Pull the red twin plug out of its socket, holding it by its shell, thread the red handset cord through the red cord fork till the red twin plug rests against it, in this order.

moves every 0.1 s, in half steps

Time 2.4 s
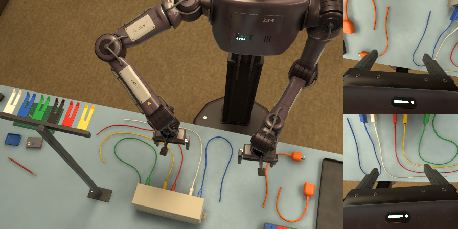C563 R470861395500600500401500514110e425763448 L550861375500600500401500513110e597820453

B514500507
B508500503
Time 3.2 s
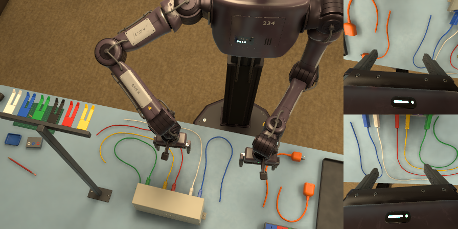C563 R470861391500600500401500513110e425763442 L551861372500600500401500513110e597820449

R500528460497504501460
R498542444496508502460
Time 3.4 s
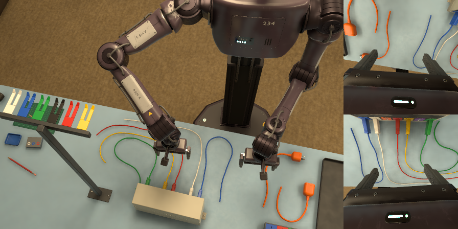C563 R470865385500600499401500515110e427765439 L551861372500600500401500513110e597820449

R497550437493508503500
R499560438492508502460
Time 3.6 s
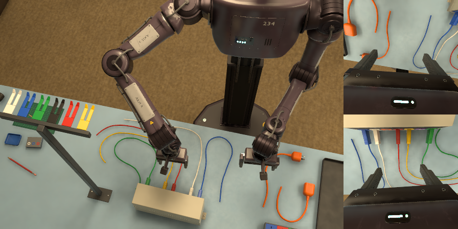C563 R470872378499600497402500518084e430768435 L551861372500600500401500513110e597820449

R498562444492508502460
R499556457493508500460
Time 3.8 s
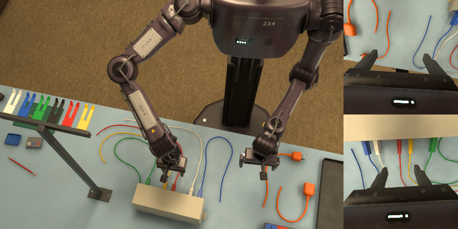C563 R469879372498600494402500521055e434772432 L551861372500600500401500513110e597820449

R500548467494506501466
R499536478494504501500
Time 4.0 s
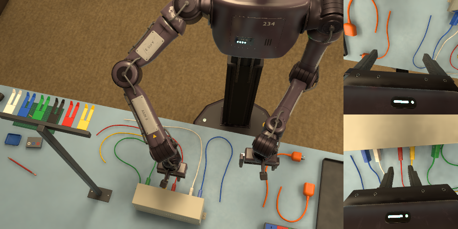C563 R469884369498600493403500523029e438775429 L551861372500600500401500513110e597820449

R500524488
R500512496
